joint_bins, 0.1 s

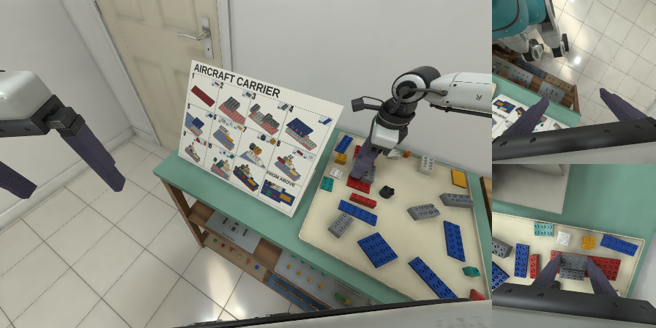R joints 101 59 -117 88 -83 73 -29, 490 -382 39, 0 0 -100, 83 -55 0, 62. L joints 132 61 -108 124 -63 95 -119, 340 250 244, 0 0 -100, 0 100 0, 128. Torso joints 334. Base. Camera 146 -7 498, 64 -6 -77, -9 -100 0

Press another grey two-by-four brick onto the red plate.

127 128 128 128 128 127 128 101 128 128 128 128 128 128 128 255 128 128 128 128
